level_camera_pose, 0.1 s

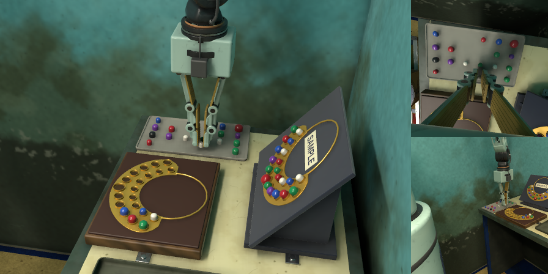R 11 599 909, 1 100 0, 99 -1 -15, 10. Camera 639, 2 55 83, 100 -3 0
R503650477501600500599499485010

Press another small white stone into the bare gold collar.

R501642474500600500599500485000
